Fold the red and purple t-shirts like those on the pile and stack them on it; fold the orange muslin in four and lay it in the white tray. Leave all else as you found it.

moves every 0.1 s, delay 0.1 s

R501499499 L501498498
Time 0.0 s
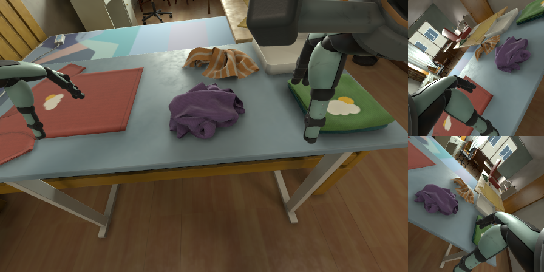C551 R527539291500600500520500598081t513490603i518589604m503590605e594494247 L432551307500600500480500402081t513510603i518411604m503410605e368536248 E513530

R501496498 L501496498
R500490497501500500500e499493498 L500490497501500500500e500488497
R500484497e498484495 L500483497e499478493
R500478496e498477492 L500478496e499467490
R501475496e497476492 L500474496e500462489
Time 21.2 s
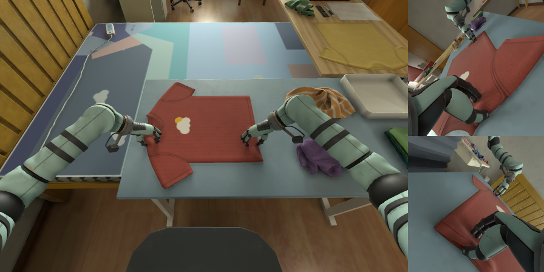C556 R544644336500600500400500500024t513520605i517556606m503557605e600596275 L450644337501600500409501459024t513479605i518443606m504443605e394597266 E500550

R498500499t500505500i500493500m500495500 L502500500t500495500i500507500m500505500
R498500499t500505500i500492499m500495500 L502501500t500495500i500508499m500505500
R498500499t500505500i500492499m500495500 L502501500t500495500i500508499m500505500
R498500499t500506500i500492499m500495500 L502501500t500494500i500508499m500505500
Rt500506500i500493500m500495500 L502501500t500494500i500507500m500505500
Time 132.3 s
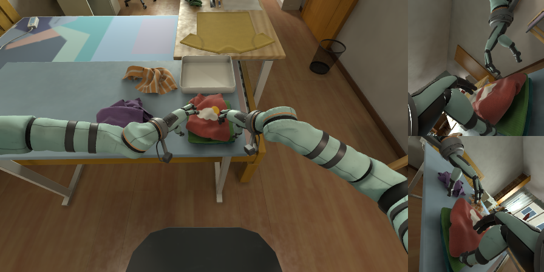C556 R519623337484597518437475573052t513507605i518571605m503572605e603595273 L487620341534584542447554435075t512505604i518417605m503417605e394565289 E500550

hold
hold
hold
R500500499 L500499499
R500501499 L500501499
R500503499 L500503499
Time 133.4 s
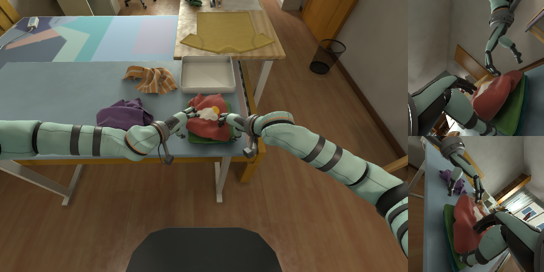C556 R519628337484597518437475573052t513507605i518571605m503572605e602597271 L487625341534584542447554435075t512505604i518417605m503417605e395569289 E500550

R500507499 L500505499e503503501
R500506499 L500505499e502503500
R500504499 L500504499
R500502499 L500502499
hold
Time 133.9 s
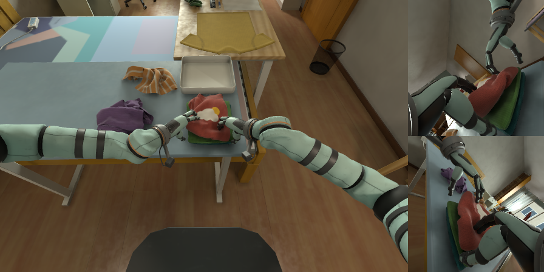C556 R519632337484597519437475573052t513507605i518571605m503572605e601599270 L487628341534584542447554435075t512505604i518417605m503417605e396571289 E500550

hold
hold
R499499500502500501500t500503500i500497500m500497500 L501499500t500496500i500502500m500503500
R499499501503500502500t500505500i500495500m500495500 Lt500494500i500505500m500505500
R499498501503500502500i500495500 L501500501t500494500m500505500
R498499501503500502500t500504500i500495500m500495500 L502500501t500494500i500504500m500505500
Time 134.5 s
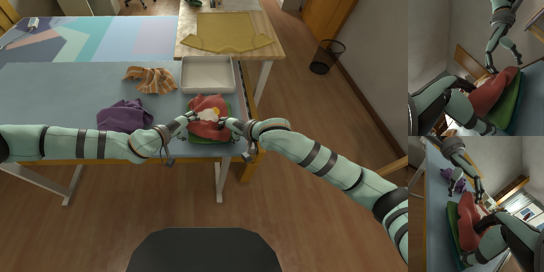C556 R519632338482596521437472573046t513510605i518568605m503568605e601600269 L487628342534584542447554435068t512500604i518420606m503420605e397571289 E500550

R498499501503500503500t500504500i500495500m500495500 L502500501500500499500t500494500i500504500m500505500
R498499501503500503500t500504500i500495500m500495500 L501500501t500494500i500504500m500505500
R498499501504500503500t500504500i500495500m500495500 L501500501t500494500i500504500m500505500
R498499501505500504500t500504500i500495500m500495500 L502500501t500495500i500504500m500505500
R499499501506500505500t500504500i500495500m500495500 L502500501t500495500i500504500m500505500
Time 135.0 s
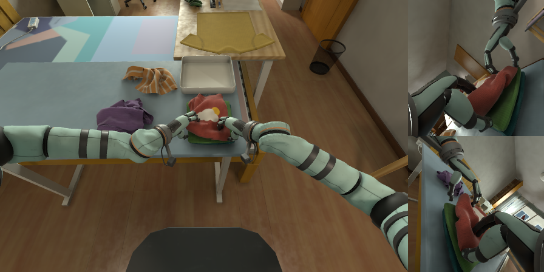C556 R517632339477593527439464570034t513515605i518562605m504561605e601602266 L488629343535584542447554435053t512492604i518426605m503427605e398572289 E500550

R499499501507501506500t500505500i500495500m500495500 L502500501t500495500i500504500m500505500
R498499501508500506500t500505500i500495500m500495500 L502500501t500496500i500504500m500505500
R498500500508500507500t500505500i500495500m500495500 L501500501t500496500i500505500m500505500
R499501501506500506500t500506500i500495500m500495500 L501500502t500497500i500505500m500505500
R498500501504500504500t500506500i500495500m500495500 L502500501t500497500i500505500m500505500
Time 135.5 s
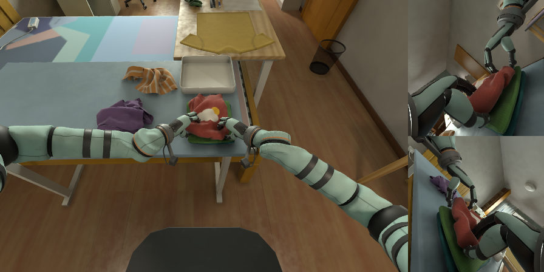C556 R516632341466586539444449565021t513521605i518555605m504554605e599607260 L489630344535584542447554435040t512486604i517432605m504435605e399573290 E500550

R498500501t500506500i500495500m500495500 L502500501t500496500i500505500m500505500
R498500501501500500500t500506500i500495500m500495500 L501501501i500505500m500505500
Rt500507500i500494500m500495500 L501500501t500496500i500506500m500505500
Rt500507500i500494500m500494500 L502500501t500496500i500506500m500505500
Rt500508499i500493499m500494499 L502500501i500506500m500505500
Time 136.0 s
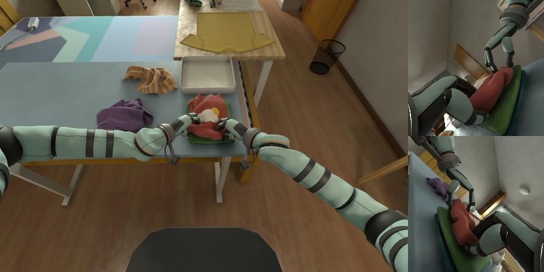C556 R516632342464584541445446563009t513527606i518549606m504548606e598608260 L490631345535584542447554435028t512482604i517440606m504442605e400574290 E500550

Rt500510499i500491499m500493499 L502500501t500496500i500506500m500505500
Rt500505499i500491498m500493499 L501500502t500496500i500506500m500505500
R500500500i499496499m500493499 L501500502t500496500i500506500m500505500
Rt501514496i499492497m500495497 L502500501t500496500i500506500m500505500
Rt502526491i498485494m501492495 L502500501t500496500i500507500m500505500
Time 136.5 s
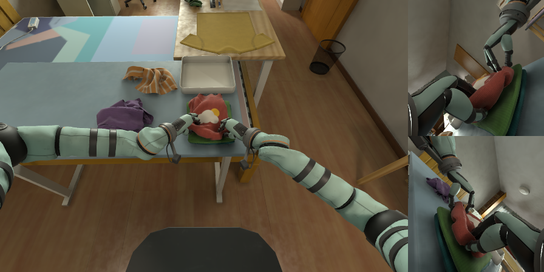C556 R516632342464584541445446563006t512526606i518545606m503543607e598608260 L491632346535584542447555435016t513477605i517448606m504449605e401575291 E500550

Rt504537484i498479490m501489493 L501500501t500495500i500507500m500505500
Rt505539482i497478489m501488493 Lt500495500i500508499m500506500
R500499499 Lt500494499i500509498m500506499
Lt500493499i500509497m500507499
Lt500497499m500507499
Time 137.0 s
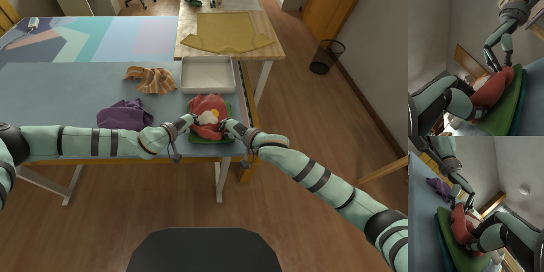C556 R516632342464584541445446563003t513528606i518544606m506543606e598608260 L492632347535584542447555435007t513474605i518455606m504455606e402575291 E500550

Li500503499m500507499
L500500499t501486496i499509497m500505497
Lt502474491i498516494m501507495
Lt503466485i497522489m501510493
hold
hold
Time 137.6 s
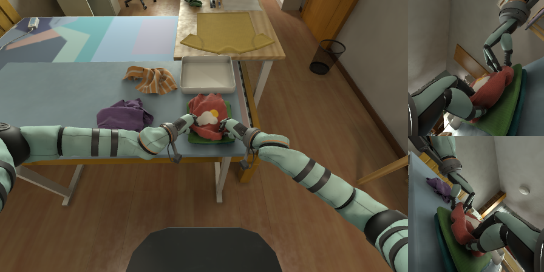C556 R516632342464584541445446563003t513528606i518544606m506543606e598608260 L492633347535584542447555435003t513473605i517457606m505457606e402575291 E500550

hold
R501496500 L500496499t503468485i497522489m498512494
R502493502500501500500 L499492499
R504488503 L498488500500499501500
R505484504500501500500 L498484500500498501500t503467485m498512493e499485506
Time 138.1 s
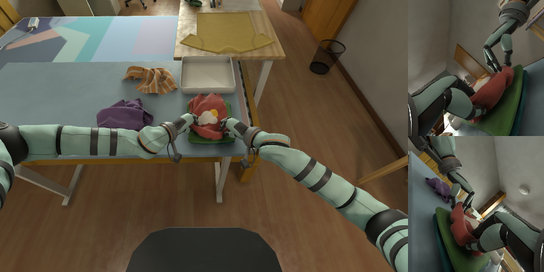C556 R516631342465584541446446564003t513528606i518544606m506543606e599607260 L491631347535584542447554435003t513473605i518458606m506457606e401573291 E500550

R505481506499502499500 L498480501
R505479507499502499500 L499478502499498500500
R503478508499502499500 L499478503498498501500t503467484
R502478509498502499500 L498478504498499502500
R502478510498502498500 L498478506498499502500
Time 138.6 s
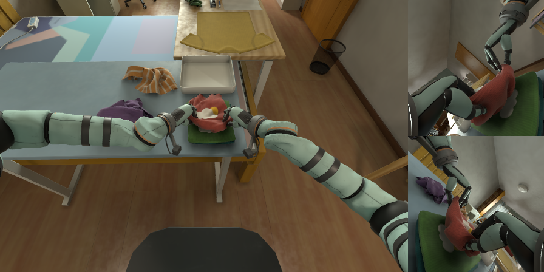C556 R518620346467585541447448567003t513528606i518544606m506544606e601602266 L490620348532585542449552432003t513473605i518458606m506458606e400563294 E500550

R501478511498502498500 L499478509498498502500e504475508
R501479512497501498500 L499478511497498502500e506473508
R501479512497501497500 L498479513497499502500e506474507
R501479512497502497500 L498479514497499502500
R501480513497502498500 L499479515497498502500
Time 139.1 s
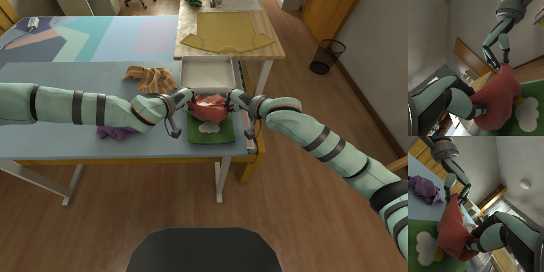C556 R519609353472589537447453571003t513528606i518544606m506544606e600595276 L490610354528588538449547428003t513473605i518458606m506458606e403549298 E500550

R501480514498502498500 L499479515497498503500
R501480513497502497500 L499480515497499503500
R501480513496501497500 L499480514497499503500
R501481514496501497500 L499480514497498503500
R501481515497502497500 L498481515496498503500
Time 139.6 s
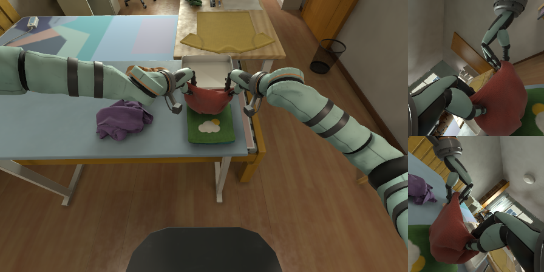C556 R519599360476592532447460575003t513528606i518544606m506544606e598586286 L490599362522592533449540424003t513473605i518458606m506458606e408535300 E500550

R501481515497502497500 L498481515496499503500e518469502
R501482515496501497500 L499481515496499503500e522469502
R501482516496501497500e494488509 L499481516496498503500e524470501
R501482516496502497500e487483516 L498482516496498503500e528470500
R501483516496502496500 L498483516496499503500
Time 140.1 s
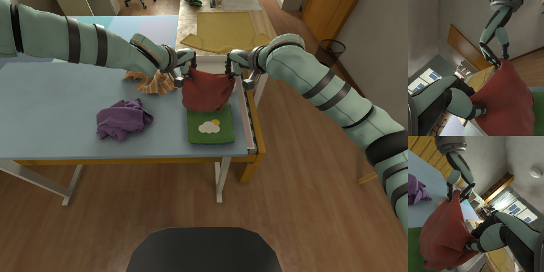C556 R519591369481595526447468579003t512528606i518544606m506544606e592577294 L490591371517595526449531420003t513473605i518458606m506458606e420520301 E500550

R501484515497502497500 L498484515497499503500
R501487513497501497500 L498486513497499503500
R501490510498501498500 L499489510498499502500
R501492507499501498500 L499490507
L498494503500499501500
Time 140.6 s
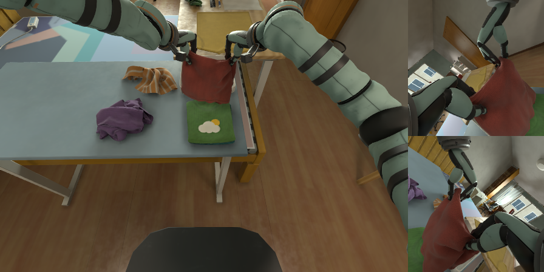C556 R519584376486597521448475581003t512528606i518543606m506544606e587569299 L490584378514597521449525418003t513473605i518458606m506458606e436508299 E500550

R501498500
hold
hold
hold
L498499498
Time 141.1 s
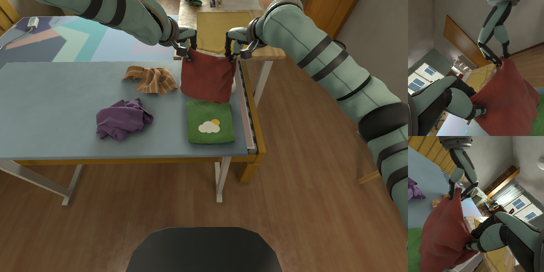C556 R519583377487597521447476581003t512528606i518543606m506544606e587569300 L489583379513597521450525417003t513473605i518458606m506458606e438507298 E500550

hold
hold
hold
hold
hold
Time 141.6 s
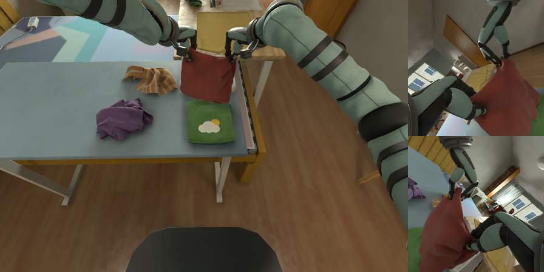C556 R519583377487597521447476581003t512528606i518543606m506544606e587569300 L489583379513597521450525417003t513473605i518458606m506458606e438506298 E500550

hold
hold
hold
hold
hold
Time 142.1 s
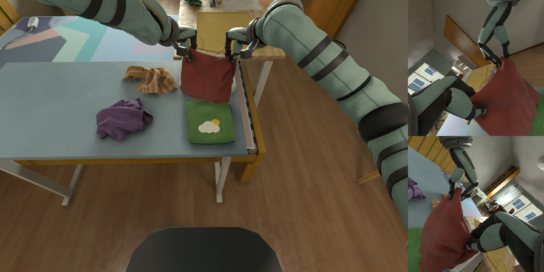C556 R519583377487597521447476582003t512528606i518543606m506544606e587569300 L489583379513597521450525417003t513473605i518457606m506458606e438506298 E500550

hold
R501500500 L498501499
R501500501501500500500 L498502500
R501501503 L498504501501500500500
R501502504501500501500 L498505501502500499500
R500502504502500501500 L498506502502500499500
R500502504503501501500 L498507503503501499500
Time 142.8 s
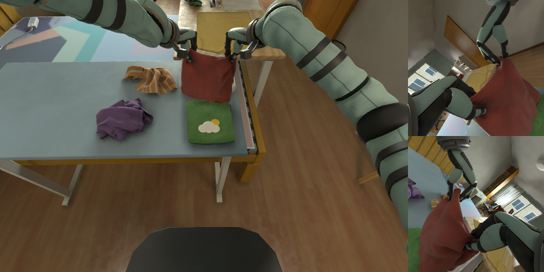C556 R519584379485596522448474581003t512528606i518543606m506544606e586570299 L490585380514596522450526417003t513473605i518458606m506458606e434511300 E500550

R501503505503501501500 L498508503503501499500
R500503505502500501500 L498508503502500498500
R500503505502500501500 L499507503502500498500
R501502505503500501500 L499507503503500499500
R501502504 L499507503503500499500
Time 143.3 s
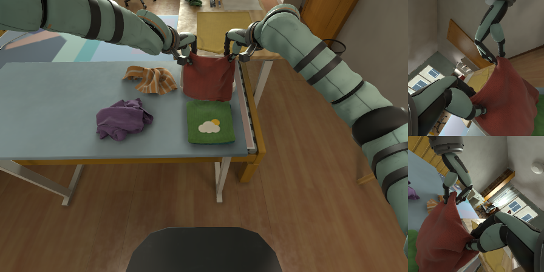C556 R518586382483595526449469580003t512528606i518543606m506544606e585572299 L490589382517595526451531419003t513473605i518458606m506458606e427521303 E500550

R500502503502500501500 L499506503502500499500
R500501503 L499504502501500499500
L499503500501500499500
R500499500501500500500
hold
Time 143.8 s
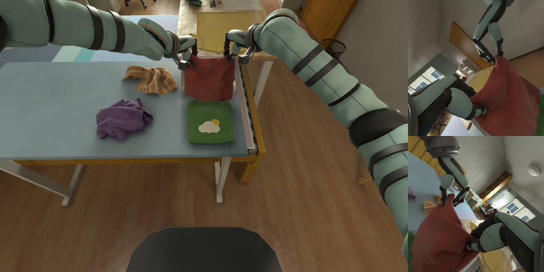C556 R518587384482594528449466579003t512528606i518543606m506544606e585573299 L490592384518594529451534419003t513473605i518458606m506458606e425526304 E500550

hold
hold
hold
hold
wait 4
R501500496 L499501496
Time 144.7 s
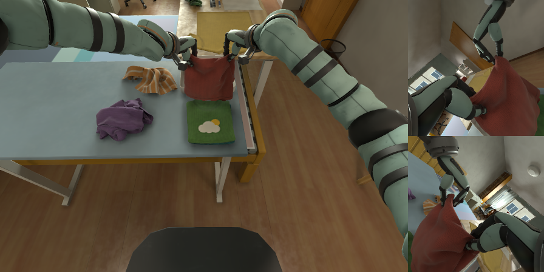C556 R518587384482594529449466579003t512528606i518543606m506544606e585573299 L490592384518594529451534420003t513473605i518458606m506458606e425526304 E500550

R501502492501500501500 L499503492501500500500
R502504488502500501500 L499505487502500500500
R502505484502500501500 L499506485502500499500
R501506481502501502500 L499506482503500498500
R502507479503500502500 L499507480503500498500
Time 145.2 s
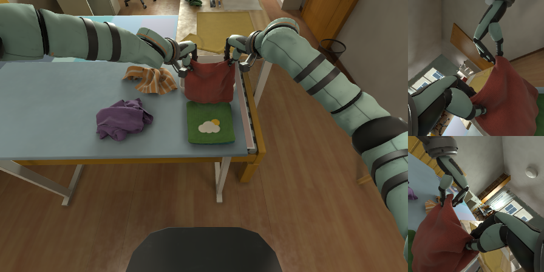C556 R519590379480593531450463578003t512528606i518543606m506544606e589578295 L490594379519593531452537420003t513473605i518457606m506458606e417533303 E500550

R501507478503500501500 L499507479503500498500
R501507478503500501500 L499507479503501499500
R501507477503500502500 L499507479503501498500
R501507477502500502500 L499506480503500498500
R501507478502500502500 L499506480503500498500
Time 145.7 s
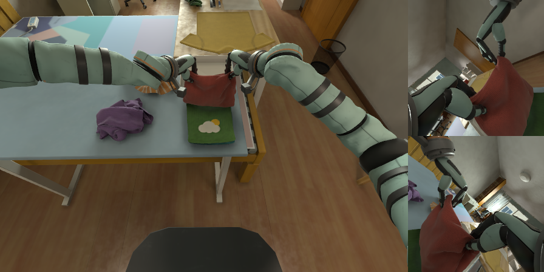C556 R519594367477590536451457576003t512528606i518543606m506544606e595586287 L490598369522590536453543423003t513473605i518457606m506458606e408542301 E500550

R501507478503500502500 L499507480503500498500e489515495
R501508478503500502500 L499508481504500498500e492516496
R501510479503500502500 L499508482504500498500
R500511480503500502500 L499510482503500498500
R500512481503500501500 L499512482503500498500
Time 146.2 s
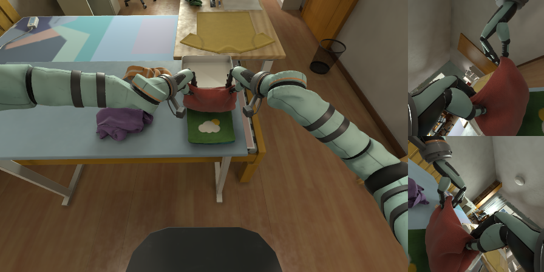C556 R519599357474587541453451574003t512529606i518544606m506544607e598594278 L490602359525587542455549425003t513473605i518457606m506458606e403550298 E500550

R501514481503500501500 L499513483503500498500
R501515482503499502500 L499513484503500498500
R500515483503499502500 L500514485503500498500
R500516484503500502500 L500514486503500498500
R501516485 L499515486503501498500
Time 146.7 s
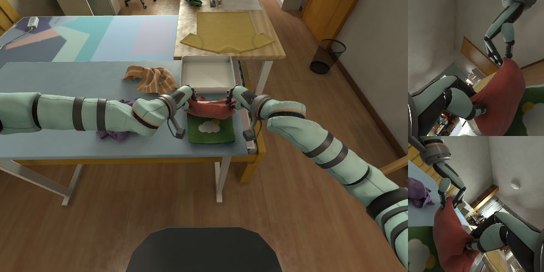C556 R519607348471584546454446570003t512529606i518544606m506544607e599603266 L490610351528584546457554428003t513473605i518457606m506457606e400562294 E500550

R501517486502500501500 L499516487503500499500e498518494
R500518487503500502500 L499516488503500499500e500517494
R500519488503500502500 L500517489502500498500e500519493
R501519489502500501500 L500517490502500498500e500520492
R500519490502500501500 L499517491503500498500e500520492
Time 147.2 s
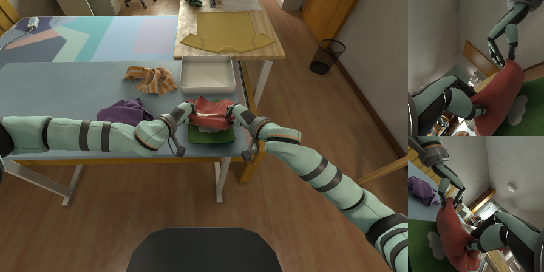C556 R519618341468581550456441568002t512529606i518544606m506544607e598610255 L491619345531581550458559431003t513473605i518457606m506457606e399572291 E500550

R500519491503500502500 L499517492503500498500e501519492
R501519492503500502500 L500518493503500499500e502518492
R501518494502500501500 L500516495503500499500e503516493
R500516495502500501500 L500514495
R500512497 L499511496501500499500
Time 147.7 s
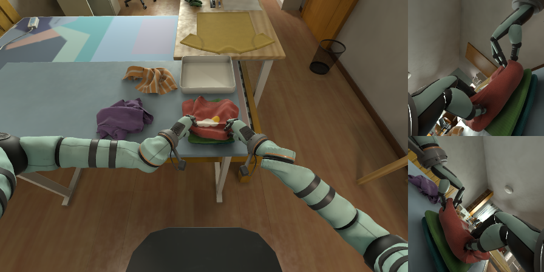C556 R519628338466578553458437565002t512529606i518544606m506544607e595614247 L491629342533578554460563434003t513472605i518457606m506457606e400581287 E500550

R500508498501500501500 L499506498501500499500
L499503499
hold
hold
hold
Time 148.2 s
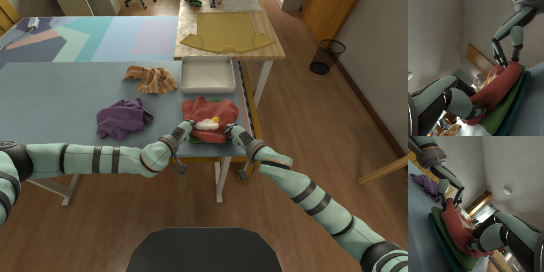C556 R519631338465577554459436564002t512529606i518544606m506544607e594615245 L490632342533577555460564434003t513472605i519457606m506457606e400583286 E500550

Rt504533485i498482491m498489494 Lt503471488i497519491m498511494
Rt502515494i499499499m498501498 Lt501488495i499503498m498498498
Rt501492498i500516500m498516499 L500498499t500507499i500483501m497483499
Rt500483499i500516499m498519499 Lt499515499i500478499m497479499
Rt500479499i500519498m498518498 Lt500518500i499478498m497480499
Rt500485499m499511499 Lt500515500i499487498m499489499
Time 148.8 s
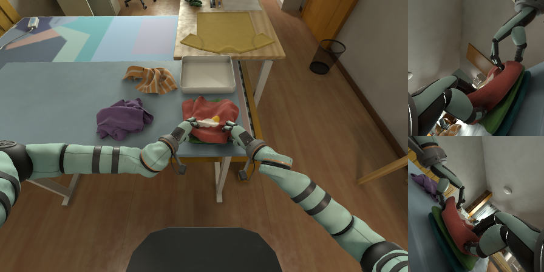C556 R519631338465577554459436565031t512518605i518560606m504562606e595615245 L490632342533577555460564434029t513480604i518438606m504438605e400583286 E500550

Rt500495500i500506500m500504500 Lt500513501i499496500m499496500
R500498499 L500500499t500512500
R500498499i500499500 Lt500511501
Lt499511500
hold
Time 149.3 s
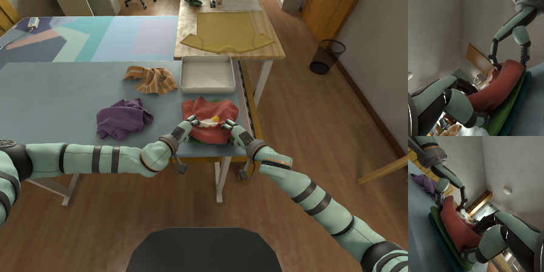C556 R519631337465577554459436564041t512512605i518566605m504566606e595615245 L490632342533577555460564434040t513486604i517434606m503434605e400583286 E500550

R500498499 L499499499
R500497498 L499498498t499509501
R500496498 L499497498
R500496498 L499497498501500500500
R500496499
R500496499 L499498499t499505500
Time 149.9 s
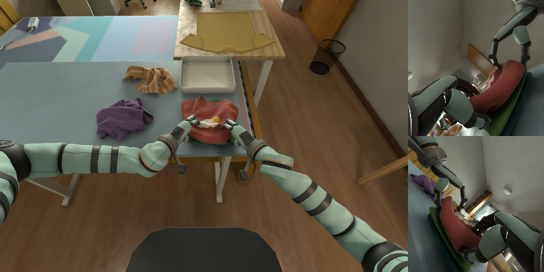C556 R520630337465577554459436564041t512513605i518566605m504566606e595615245 L490631341533577555460564435044t513490605i517434606m503434605e400583286 E500550

R500496498 L499497498t499504500
Lt499503500
R500498499 L500497499t500501500
R500498499 Lt500500501
L500498499t500498500
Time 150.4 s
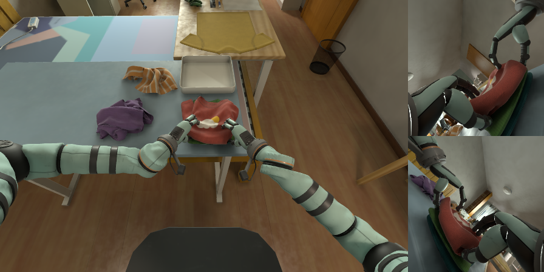C556 R520630337465577554459436564041t512513605i518566605m504566606e595615245 L490630341533577555460564435046t512492605i517434606m503434605e399582285 E500550

Lt500496500
Lt500496500
Lt500497500
hold
R501498497 L499498497
R502497494 L497497494499500500500
R504495489499500499500 L495495489
